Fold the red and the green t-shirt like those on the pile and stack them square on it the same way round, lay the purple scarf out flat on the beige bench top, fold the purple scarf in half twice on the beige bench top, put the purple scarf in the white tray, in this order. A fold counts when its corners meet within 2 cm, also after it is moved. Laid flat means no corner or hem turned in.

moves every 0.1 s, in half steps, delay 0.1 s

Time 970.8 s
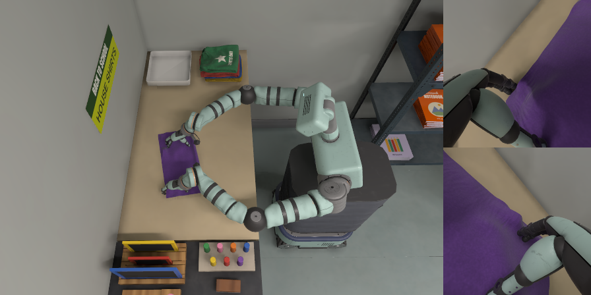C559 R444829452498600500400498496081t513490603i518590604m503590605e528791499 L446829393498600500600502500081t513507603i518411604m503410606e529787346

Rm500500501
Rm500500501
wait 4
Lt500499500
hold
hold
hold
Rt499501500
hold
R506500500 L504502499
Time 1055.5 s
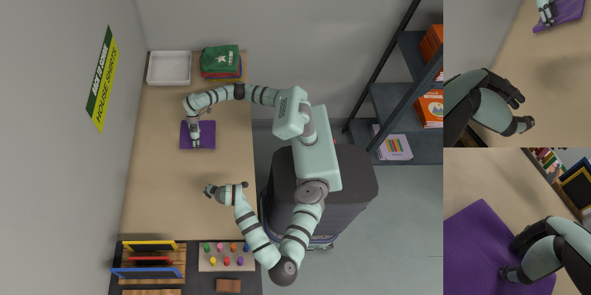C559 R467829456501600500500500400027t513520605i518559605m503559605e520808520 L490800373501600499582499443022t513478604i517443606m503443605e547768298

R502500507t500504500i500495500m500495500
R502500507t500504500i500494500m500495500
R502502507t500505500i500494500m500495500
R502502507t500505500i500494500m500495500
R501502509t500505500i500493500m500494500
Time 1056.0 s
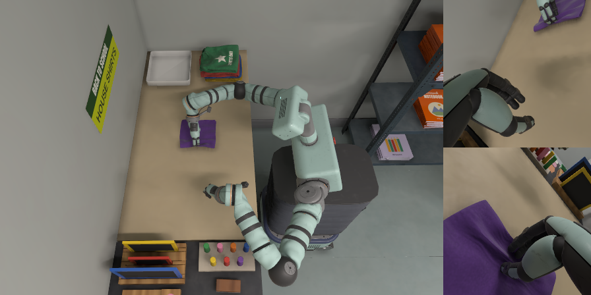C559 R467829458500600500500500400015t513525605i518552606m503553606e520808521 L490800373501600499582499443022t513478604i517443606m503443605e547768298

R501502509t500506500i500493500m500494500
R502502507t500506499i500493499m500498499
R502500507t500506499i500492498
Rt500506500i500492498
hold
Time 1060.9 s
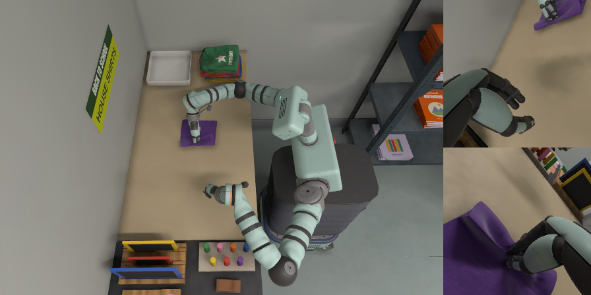C559 R467829459500600500501500400000t510534604i517544606m504546604e521807521 L490800373501600499582499443022t513478604i517443606m503443605e547768298

R502498494t503478500i501521500m500520501
R502498494t502476501i500520499m500516501
R502498494t500486500i500519498
R502498494t500495500i500514498
R502498494i500506499m500502500
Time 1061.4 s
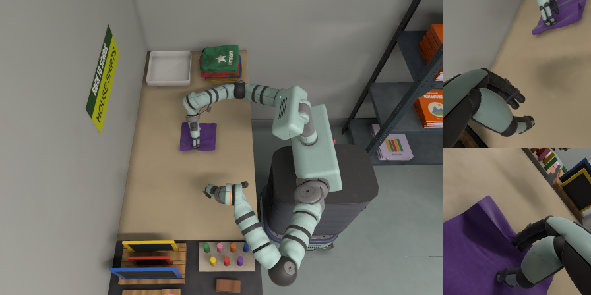C559 R467829458500600500501500400042t513512605i518568605m504566605e520807521 L490800373501600499582499443022t513478604i517443606m503443605e547768298

R502498494i500498501m500502500
R502498494i500495501
R502498494
R504498495i500497501
R504500495m499501500
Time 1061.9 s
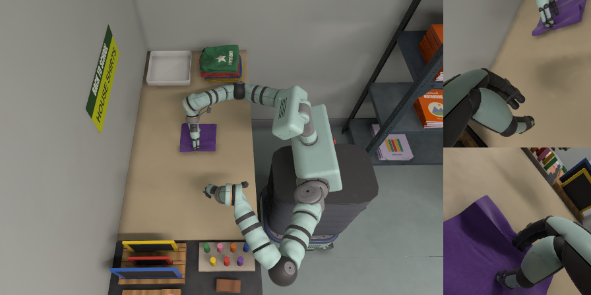C559 R467829456500600500501500400043t513512604i518568605m504567605e520808520 L490800373501600499582499443022t513478604i517443606m503443605e547768298

R502500494i500499500
R502500494
R502500494
R501500496
Rt500501500
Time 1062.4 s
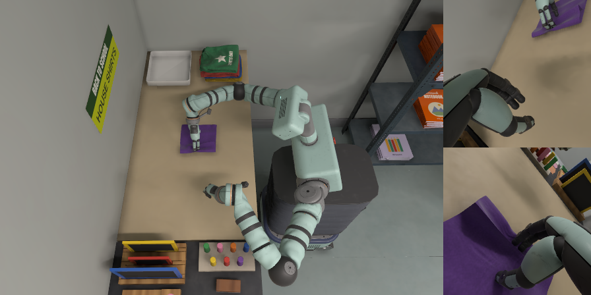C559 R467829455500600500501500400043t513511604i518567605m503567605e519808519 L490800373501600499582499443022t513478604i517443606m503443605e547768298

Rm500502501
hold
Rm501502501
Rt500502500
hold
hold
R502502501496502501500
R502502501494502500500
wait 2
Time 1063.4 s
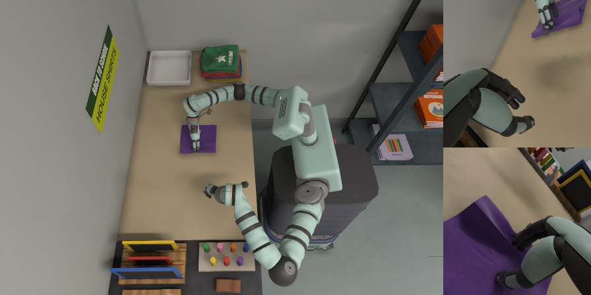C559 R467829455500600497500497400043t512512604i518567605m504568606e520809519 L490800373501600499582499443022t513478604i517443606m503443605e547768298

hold
Rm499500500
hold
R501502503
Rm500499499
Rt500502500
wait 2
Rt501499500i500503500m500503500
R501502498t501493500i500508500m500508500
R501502496t501487500i500512500m500512500
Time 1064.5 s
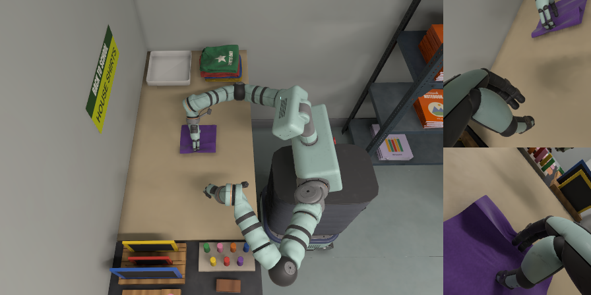C559 R467829455500600497500497400044t513512604i518568605m503568605e520809519 L490800373501600499582499443022t513478604i517443606m503443605e547768298

R501502496t501486500i500509500
R501502496t501486499
R501502496t500489499i500503500m500503501
R503502497
R503502497i500503500m500503501
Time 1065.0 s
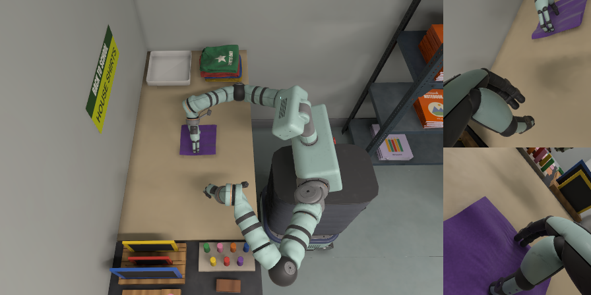C559 R467829453500600497500497400068t513496604i518577605m503578605e519809518 L490800373501600499582499443022t513478604i517443606m503443605e547768298

R502504494t500498500
R502502494t500503501i500498500m500499500
R502502494500500500500t500510501i500495500m500497500
Rt500515502i500491501m500496500
Rt500516501i500492500m500496500
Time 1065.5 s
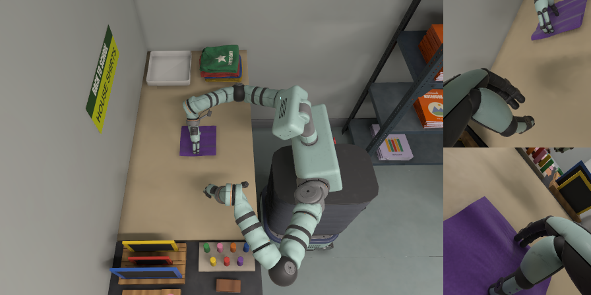C559 R467829452500600496500496400066t513497605i517576605m503576605e519809518 L490800373501600499582499443022t513478604i517443606m503443605e547768298

Rt500511500
Rt501506500i500499500
Ri500500499m500498500
Rm500498500
R502498501500500500500i500499500m500498500
R502494501t501509500i500496501m500496500
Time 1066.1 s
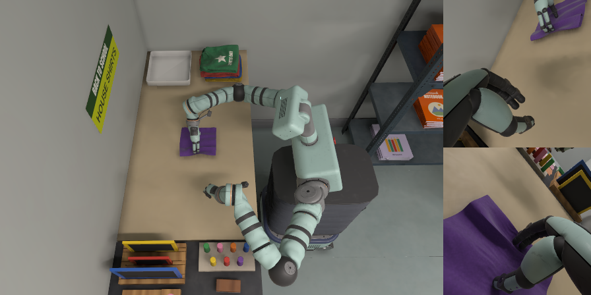C559 R467829452500600497500497400053t512505605i517570605m503572605e519809518 L490800373501600499582499443022t513478604i517443606m503443605e547768298

R500488500t501514499i500492500m500495500
R503484499
R503484497t499496499i500504499m500502500
R502490488500498500500t499491500i500508500m500505500
R502496482
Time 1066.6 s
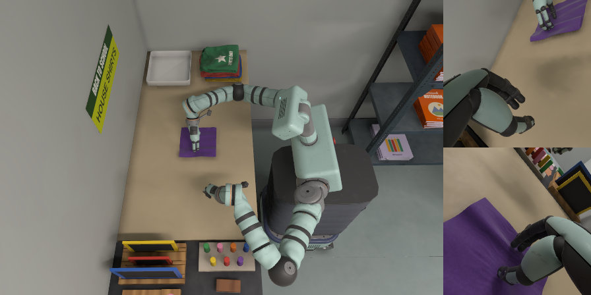C559 R467826451500600497500497400036t513517604i517563605m503567605e518807518 L490800373501600499582499443022t513478604i517443606m503443605e547768298

Rt500495500
hold
Rt500502500i500499500m500499500
R503496499t500506500i500495500m500495500
R503494492
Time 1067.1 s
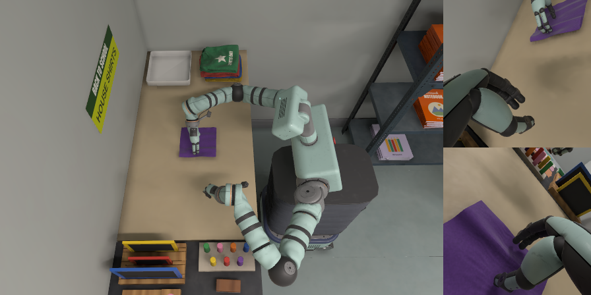C559 R467826449500600498501498400050t513508604i517571605m503572605e517807516 L490800373501600499582499443022t513478604i517443606m503443605e547768298

R503492486i500495500m500495500
R504492482502502501500t500503500i500498500m500499500
R505496480t501509499i500494500m500497500
R503500478t500502500i500498500m500499500
R502504482t500499500i500501500
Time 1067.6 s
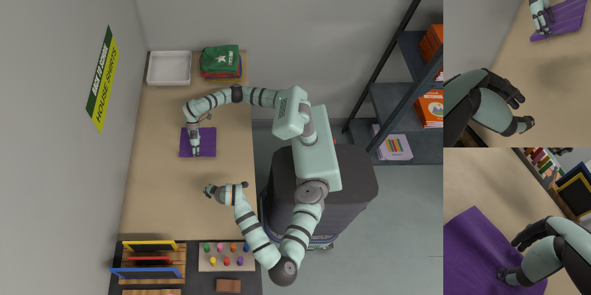C559 R467825444500600499500499400035t513517604i517563605m503566605e516806514 L490800373501600499582499443022t513478604i517443606m503443605e547768298

R501508490i500503500
R501512498i500502500
R502510501
R504506501t500499500
hold
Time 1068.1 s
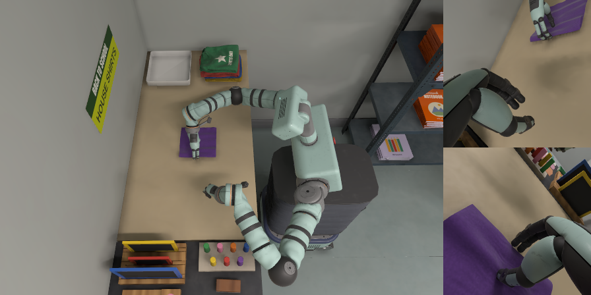C559 R467829442500600498500498400039t513514604i517565605m503565605e516808512 L490800373501600499582499443022t513478604i517443606m503443605e547768298

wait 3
R502500501
R502502501
Rt500499500
R501502503
hold
hold
R502504501
Rt500498501
hold
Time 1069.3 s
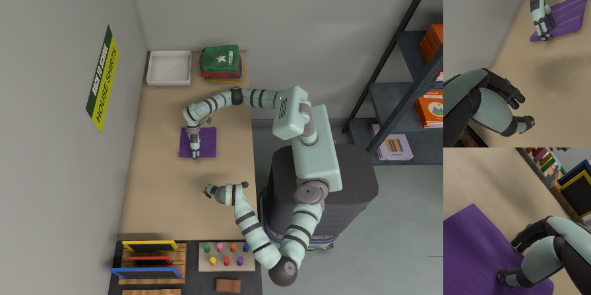C559 R467829442500600499500499400039t512514605i517565605m503565605e516808512 L490800373501600499582499443022t513478604i517443606m503443605e547768298

hold
R501504503t500502500i500497500m500497500
R501504504t500505500i500495500m500495500
R501504509
R501502509t500505500i500495500m500495500
R502502507t500504500i500495500m500495500
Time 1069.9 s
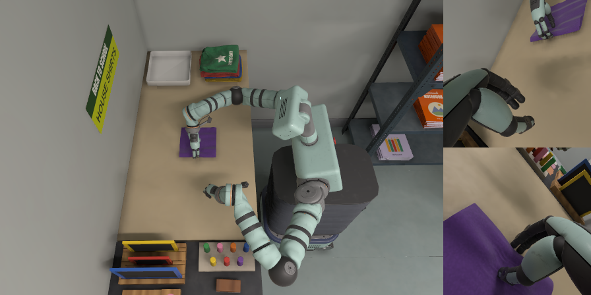C559 R467829443500600499500499400031t513518605i517561605m503561605e516808512 L490800373501600499582499443022t513478604i517443606m503443605e547768298

R502502507t500504500i500495500m500495500
R502504507t500504500i500495500m500495500
R501504509t500504500i500495500m500495500
R501502509t500504500i500495500m500495500
R501504509t500504500i500494500m500494500
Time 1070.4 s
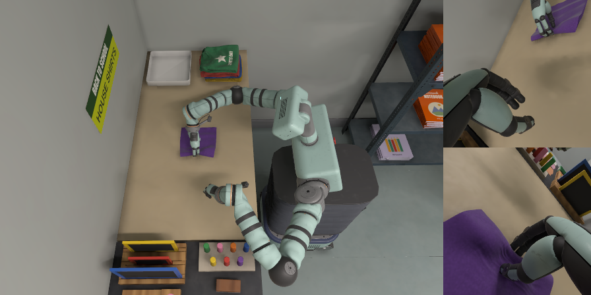C559 R467829445500600498500498400018t513523604i517554606m503555606e516808514 L490800373501600500582499443022t513478604i517443606m503443605e547768298

R501504509t500504500i500494500m500494500
R501502509t500504500i500494500m500494500
R501502509t500504500i500494499m500494499
R501504509t500504500i500493499m500494499
R501504509t500505500i500493499m500494499
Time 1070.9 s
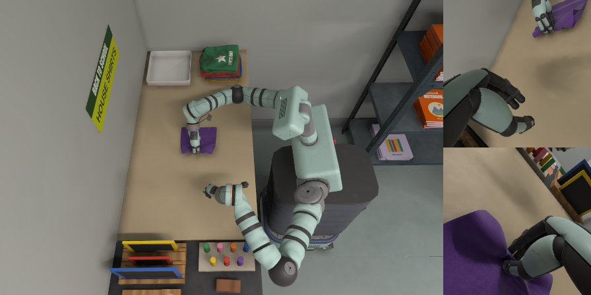C559 R467829446500600498500498400006t512528604i518548606m503546605e517808515 L490800373501600500582499443022t513478604i517443606m503443605e547768298

Rt500505500m500495500
Rt501505500i500499499m500495500
R501504503t501501499m500494499
Rt501507498i500494498m500497498
R501504503t502515495i499488497m501495497
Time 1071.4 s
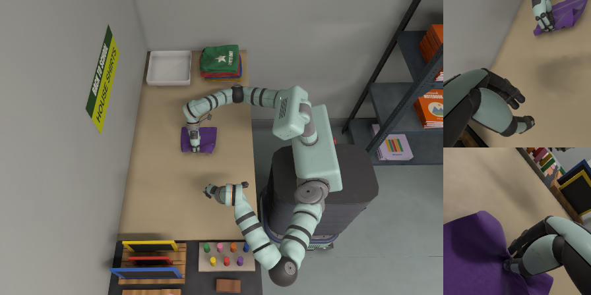C559 R467829447500600498500498400004t512529605i518548606m503543606e517808515 L490800373501600500582499443022t513478604i517443606m503443605e547768298

Rt503522492i499484494m501494496
Rt503524491i498483493m501493496
hold
Ri496487494
hold
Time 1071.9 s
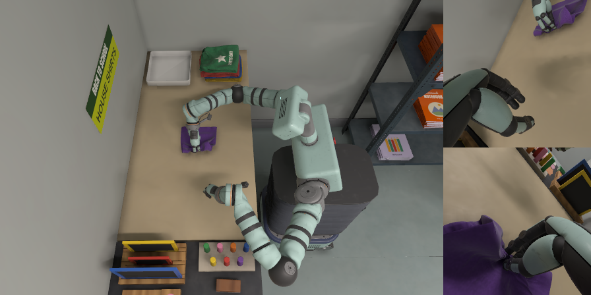C559 R467829447500600498500498400001t512529605i522542605m504544606e517808515 L490800373501600499582499443022t513478604i517443606m503443605e547768298

Rm500491495
hold
hold
R501494503
R502490505
R502486505t503524490i494490495
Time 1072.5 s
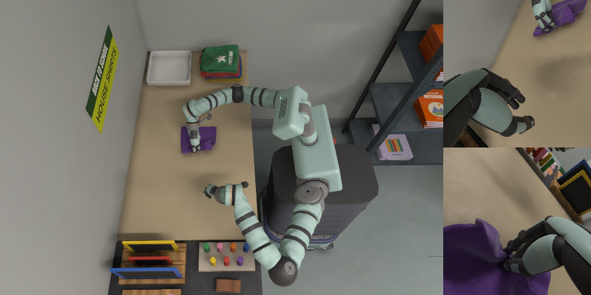C559 R467828447500600498500498400001t512529605i522541605m504544606e517808515 L490800373501600499582499443022t513478604i517443606m503443605e547768298

R502478505
R502474505502498501500
R502474505i497488494
R502474507
R502476507
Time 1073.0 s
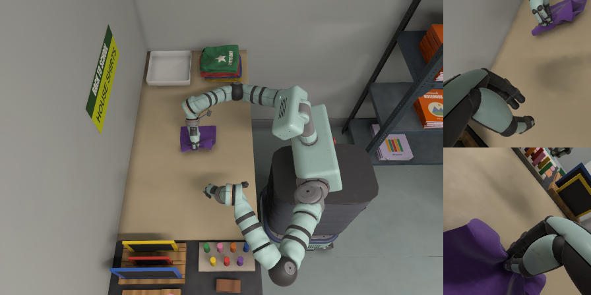C559 R467822449500600499501499400001t509530605i515542605m504544606e516804516 L490800373501600499582499443022t513478604i517443606m503443605e547767298

R502482505501500498500
R501486503
hold
hold
hold
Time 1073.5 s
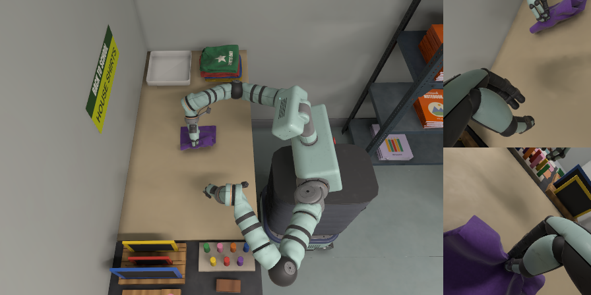C559 R467819449501600500501500400001t509530605i514542605m504544606e516802516 L490800373501600499582499443022t513478604i517443606m503443605e547768298

hold
R503502499
R503510497
R504516495
R502520494501500503500
R502520494
R502520494
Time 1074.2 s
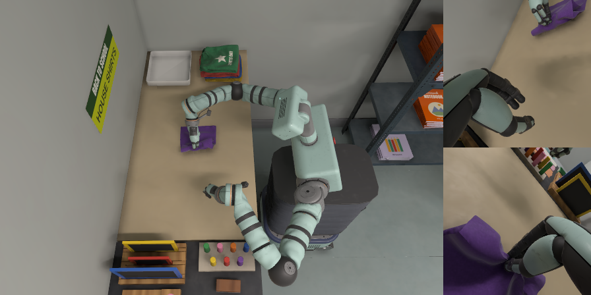C559 R467823448500600500501500400001t509530605i514542605m504544606e516804516 L490800373501600499582499443022t513478604i517443606m503443605e547768298

R501516496
R503508499
R503502499500502500500
hold
hold
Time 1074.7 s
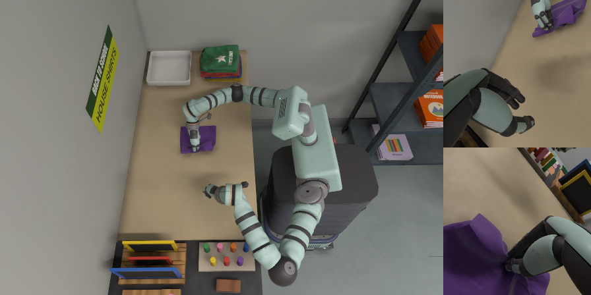C559 R467827447500600500500500400001t509530605i514542605m504544606e516806515 L490800373501600499582499443022t513478604i517443606m503443605e547768298

R502498501
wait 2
R503496499
R501496496t505517493i502493497m500496497
R502498494t504500499i503508501m500510500
R502498494t504485500i501522501m500517500
R502496494t503481500i502521501m500521500
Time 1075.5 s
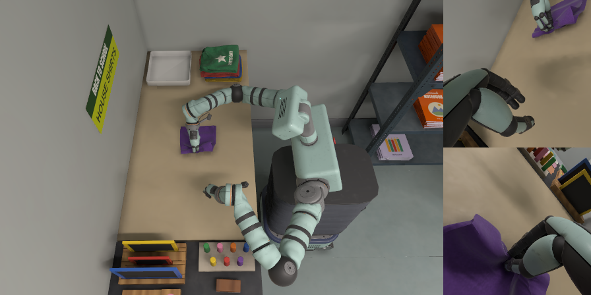C559 R467827446500600500500500400002t510530604i516543605m504545605e516807514 L490800373501600499582499443022t513478604i517443606m503443605e547768298

R504496495t501482500i501519500
R504498495t500491500
R501498496i500504500
R501496496i500501500
R502496494
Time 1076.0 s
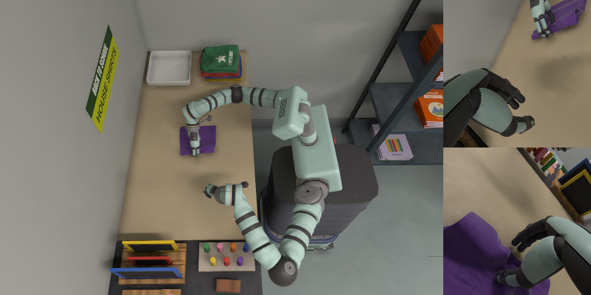C559 R467828444500600500500500400042t513512605i518567606m504566605e516807513 L490800373501600499582499443022t513478604i517443606m503443605e547768298

R502496494
R502498494
R502498494
R501496496
R503496497
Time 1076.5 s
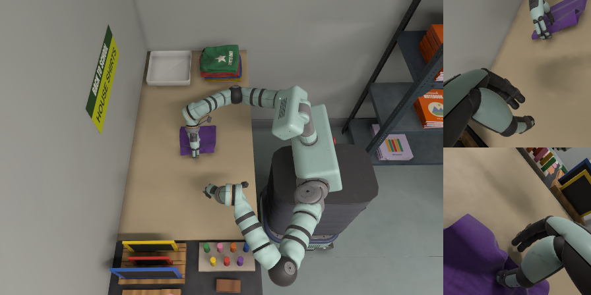C559 R467828443500600500500500400043t513511605i517567606m504566605e515807512 L490800373501600499582499443022t513478604i517443606m503443605e547768298

R504496495
R503488499
R501480503
R502478505
R502478505
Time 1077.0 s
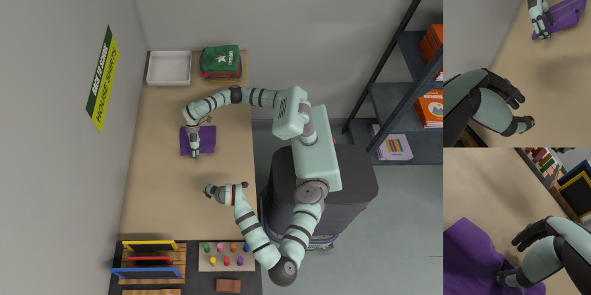C559 R467826442500600500500500400043t513511605i517567606m504566605e514805512 L490800373501600499582499443022t513478604i517443606m503443605e547768298

R502484505
hold
hold
hold
R501480509
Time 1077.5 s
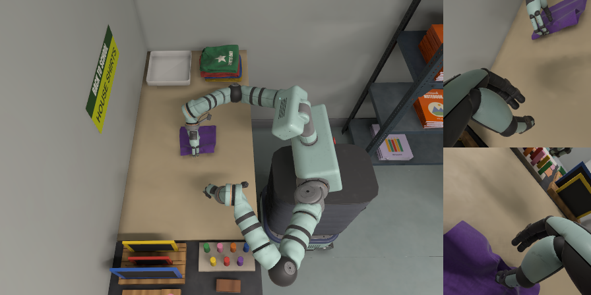C559 R467823443500600500500500400043t513511605i517567606m504566605e514804512 L490800373501600499582499443022t513478604i517443606m503443605e547768298

R502466520
R502470532498498499500
R502482543494498500500
R502492556494500500500
R503494565494500500500
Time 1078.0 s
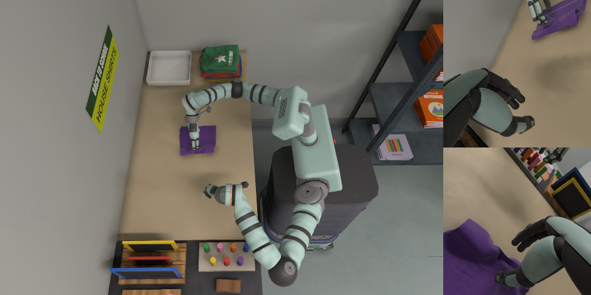C559 R467817451500600497501497400043t513511605i517567606m504566605e516801517 L490800373501600500582499443022t513478604i517443606m503443605e547768298

R504496569494500500500
R503498571494500500500
R503498571494500500500
R504498569494500500500
R503500565494500500500e521508520
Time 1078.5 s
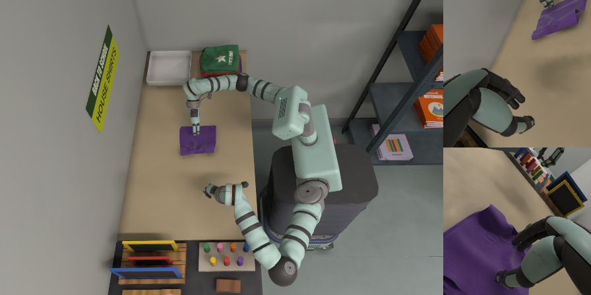C559 R467817470499600491501491400043t513511605i517567606m504566605e524801528 L490800373501600500582499443022t513478604i517443606m503443605e547768298

R504506563492500499500
R504512563492500499500
R505512561494500500500
R505510548496500499500
R504508533496500499500
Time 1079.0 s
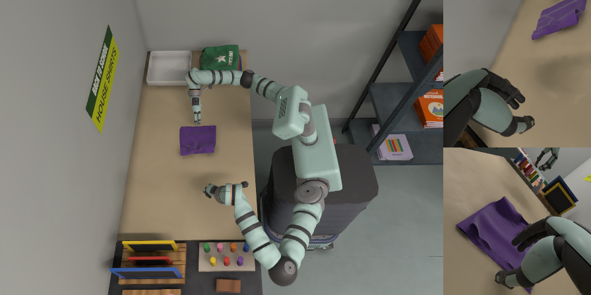C559 R468820487500599484501484401043t513511605i517567606m504566605e531803535 L490800373501600499582499443022t513478604i517443606m503443605e547767298

R503502516
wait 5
R503498499
hold
hold
hold
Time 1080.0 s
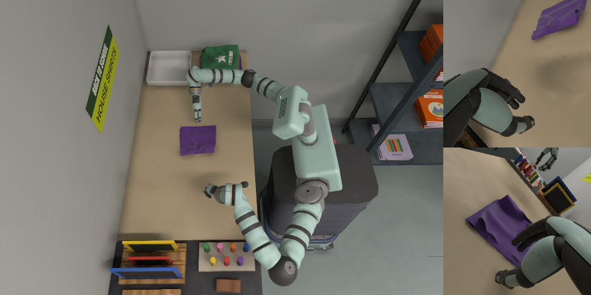C559 R468821490500598482501482402043t513511605i517567606m504566605e532804536 L490800373501600499582499443022t513478604i517443606m503443605e547767298

R503496499502502501500 L497496516502496501500t500506500i500495500m500494500
R503494499502504501500 L491498533503494499500t500512500i500489500m500489500
R503492499504506499500 L484500547503490499500t500516500i500484500m500485500
R504492499504506499500 L480500559504488499500t500518500i500482500m500483500
R506492500504508499500 L481502561504488499500t500519500i500482500m500481500
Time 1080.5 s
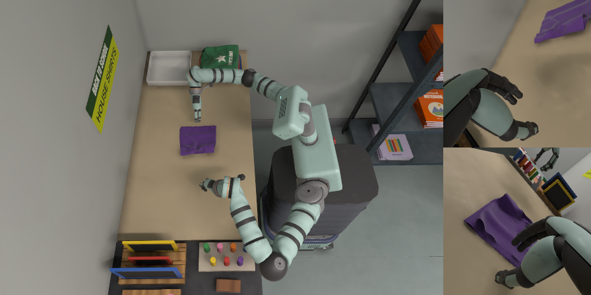C559 R468820489500599485497485401043t513511605i517567606m504566605e533803537 L486801383502600502586499449051t513492604i517428606m503429606e536769304

R509494499504508499500 L482504559504486499500t500516499i500485499m500481499
R510492497504508501500 L482504559506486500500t500513499
R510492497504508501500 L482506559506488500500i500495499
R511494498504508499500 L483508557505488498500i500497499m500498500
R511496498504506499500 L483508557505488498500
